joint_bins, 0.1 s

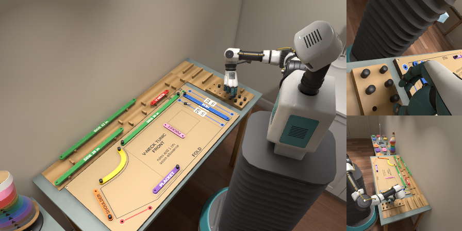R joints -8 64 94 100 -95 -107, 270 -439 51, -1 4 -100, -34 94 4, 31, tips 15 23 125, 24 70 125, 7 70 125, -10 40 66, -22 39 59. Torso joints 405. Base. Camera 191 840 1248, 21 -63 -75, -95 -32 0

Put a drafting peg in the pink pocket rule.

128 128 128 128 128 128 69 128 132 127 128 126 128 128 124 128 128 128 128 128 128 128 128 128 128 128
